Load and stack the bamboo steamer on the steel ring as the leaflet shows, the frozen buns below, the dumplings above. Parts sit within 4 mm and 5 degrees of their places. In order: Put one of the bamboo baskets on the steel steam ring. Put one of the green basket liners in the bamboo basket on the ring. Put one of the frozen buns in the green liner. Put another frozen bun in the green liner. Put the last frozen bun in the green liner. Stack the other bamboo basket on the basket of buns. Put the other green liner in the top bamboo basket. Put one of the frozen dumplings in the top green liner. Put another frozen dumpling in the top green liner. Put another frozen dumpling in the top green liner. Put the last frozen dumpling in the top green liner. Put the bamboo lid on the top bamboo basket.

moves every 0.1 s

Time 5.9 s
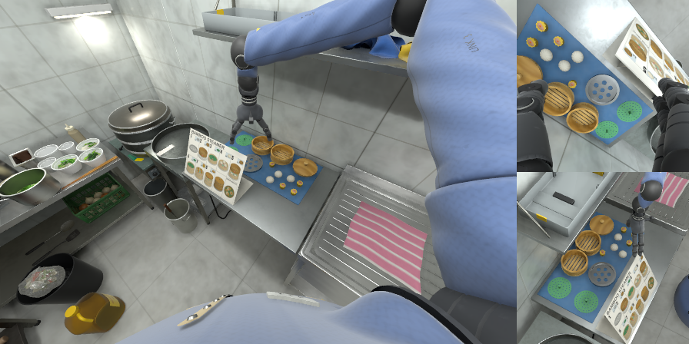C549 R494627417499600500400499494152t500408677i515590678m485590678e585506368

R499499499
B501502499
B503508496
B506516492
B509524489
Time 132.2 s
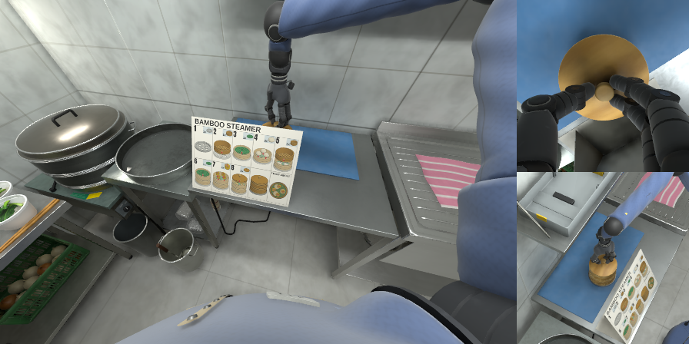C549 R523609422502600501560500420020t500478677i515519678m485521678e605492358

Rt500495500i500508500m500506500
Rm500504500
Ri500504500
hold
hold
R499495499
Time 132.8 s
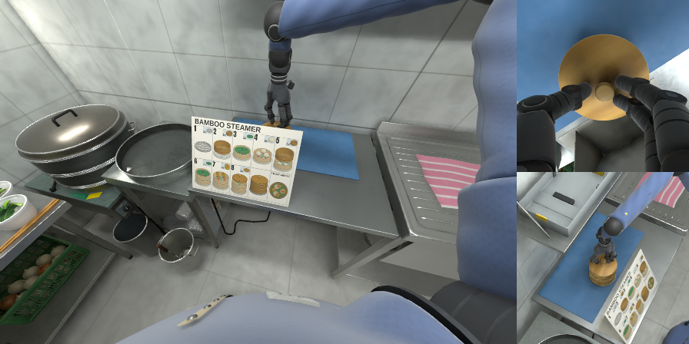C549 R523609422502600501560500420032t500472677i515527678m485526678e605492358

R499488499
R502479497
R507473493e504483490
R518473486e510472480
R531478478e524477476
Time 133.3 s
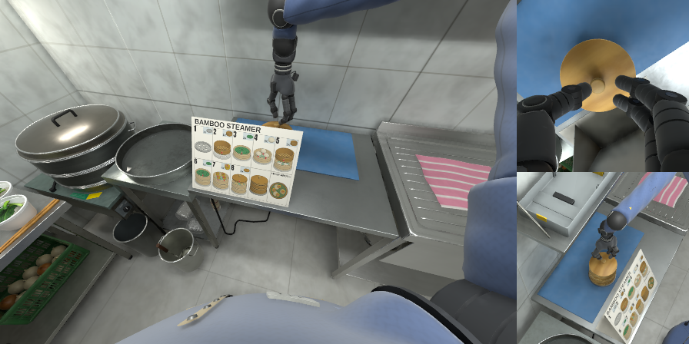C549 R528599419502600502560500420032t500472677i515527678m485526678e608484351

R540484474e537489475
R543488473e541496476
R541492473e539499477
R537493474
R530497478
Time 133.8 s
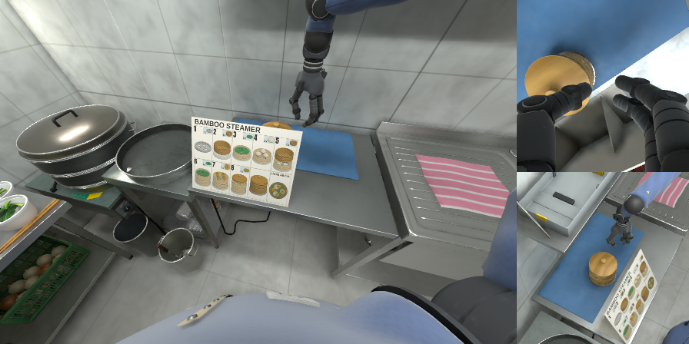C549 R549593405502600502560501420032t500472677i515527678m485526678e630480337

R522500483
R513502490
R505501495
hold
hold
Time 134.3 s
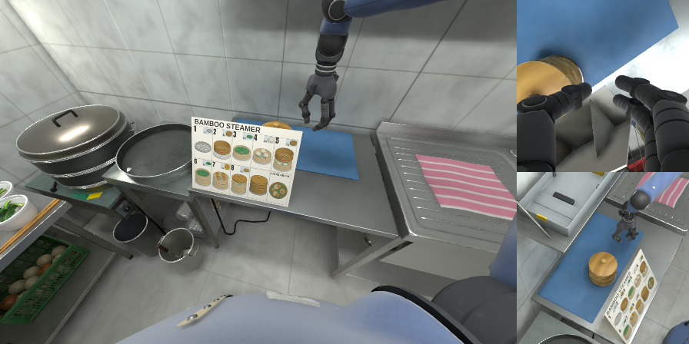C549 R556594401502600502560500420032t500472677i515527678m485526678e637481333

hold
R499498499
hold
hold
hold
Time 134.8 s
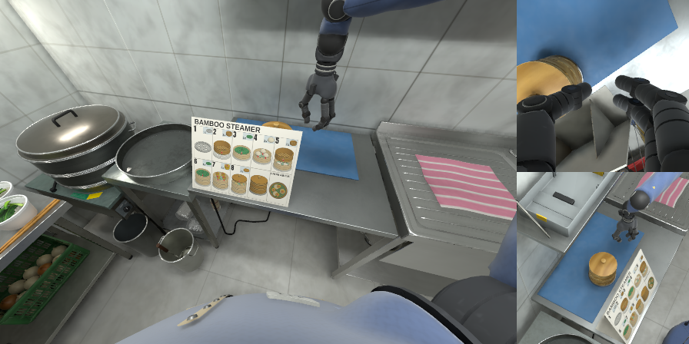C549 R556594401502600501560500420032t500472677i515527678m485526678e637481333

hold
hold
hold
hold
hold
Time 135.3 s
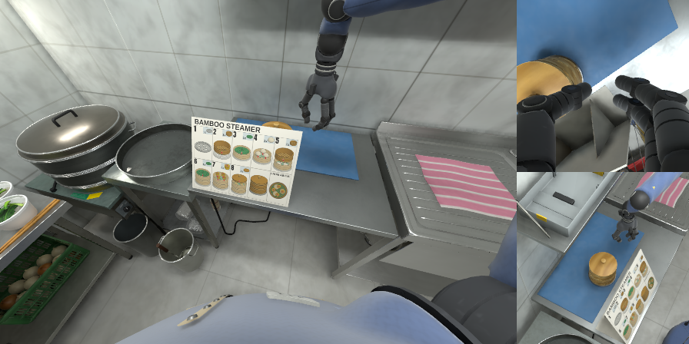C549 R556594401502600501560500420032t500472677i515527678m485526678e637481333

done
